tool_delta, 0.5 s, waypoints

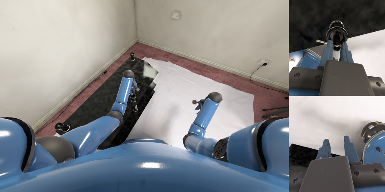R 450 755 312, 0 100 0, 0 0 -100, 32. L -112 734 489, 0 100 0, 83 0 56, 19. Base. Head 0 58. Camera 1318, 0 85 52, 100 0 0

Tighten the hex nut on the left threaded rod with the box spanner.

R500500500 L500500483500500491490 B500500500 E500500
